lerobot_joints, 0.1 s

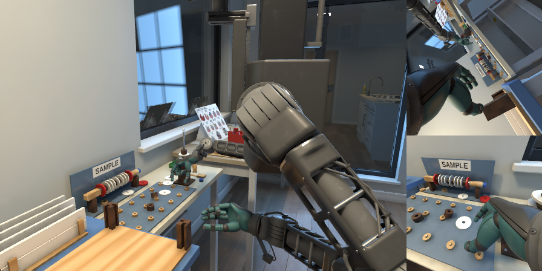R joints -29 27 31 110 68 -56 1, 389 -440 58, 14 52 -84, 97 -26 0, 36, tips 15 12 125, 15 82 126, 6 43 74, -10 40 66. L joints -44 35 -57 125 -126 -45 21, 188 42 129, 97 23 -2, -23 97 -1, 45, tips 15 -17 124, 24 -77 126, 7 -77 125, -10 -40 66. Torso joints 372. Base. Camera 90 781 557, 14 -97 -22, -99 -15 0
{"right_j1.pos": -29.4, "right_j2.pos": 26.9, "right_j3.pos": 31.1, "right_j4.pos": 109.7, "right_j5.pos": 68.2, "right_j6.pos": -56.3, "right_j7.pos": 0.7, "right_grip.pos": 38, "right_thumb_x.pos": 14.7, "right_thumb_y.pos": 11.7, "right_thumb_z.pos": 124.5, "right_index_x.pos": 15.0, "right_index_y.pos": 82.2, "right_index_z.pos": 125.6, "right_middle_x.pos": 6.1, "right_middle_y.pos": 43.4, "right_middle_z.pos": 73.9, "right_ring_x.pos": -9.9, "right_ring_y.pos": 39.9, "right_ring_z.pos": 66.0, "left_j1.pos": -43.8, "left_j2.pos": 34.7, "left_j3.pos": -57.4, "left_j4.pos": 124.9, "left_j5.pos": -125.8, "left_j6.pos": -45.0, "left_j7.pos": 21.1, "left_grip.pos": 47, "left_thumb_x.pos": 15.4, "left_thumb_y.pos": -16.6, "left_thumb_z.pos": 124.1, "left_index_x.pos": 23.6, "left_index_y.pos": -76.9, "left_index_z.pos": 125.8, "left_middle_x.pos": 6.5, "left_middle_y.pos": -77.2, "left_middle_z.pos": 125.4, "left_ring_x.pos": -10.1, "left_ring_y.pos": -40.1, "left_ring_z.pos": 65.9, "t1.pos": 372.0, "forward.pos": 0.0, "left.pos": 0.0, "turn_left.pos": 0.0}

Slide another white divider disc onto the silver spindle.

{"right_j1.pos": -29.8, "right_j2.pos": 25.5, "right_j3.pos": 30.8, "right_j4.pos": 111.0, "right_j5.pos": 66.7, "right_j6.pos": -55.3, "right_j7.pos": 2.5, "right_grip.pos": 38, "right_thumb_x.pos": 14.7, "right_thumb_y.pos": 11.2, "right_thumb_z.pos": 124.5, "right_index_x.pos": 15.0, "right_index_y.pos": 83.1, "right_index_z.pos": 125.6, "right_middle_x.pos": 6.3, "right_middle_y.pos": 43.4, "right_middle_z.pos": 73.4, "right_ring_x.pos": -9.8, "right_ring_y.pos": 39.9, "right_ring_z.pos": 65.5, "left_j1.pos": -43.8, "left_j2.pos": 34.8, "left_j3.pos": -57.3, "left_j4.pos": 125.0, "left_j5.pos": -125.8, "left_j6.pos": -45.1, "left_j7.pos": 21.1, "left_grip.pos": 47, "left_thumb_x.pos": 15.4, "left_thumb_y.pos": -16.8, "left_thumb_z.pos": 124.1, "left_index_x.pos": 23.7, "left_index_y.pos": -76.9, "left_index_z.pos": 125.8, "left_middle_x.pos": 6.6, "left_middle_y.pos": -77.0, "left_middle_z.pos": 125.4, "left_ring_x.pos": -9.9, "left_ring_y.pos": -40.1, "left_ring_z.pos": 66.2, "t1.pos": 371.9, "forward.pos": 0.0, "left.pos": 0.0, "turn_left.pos": 0.0}
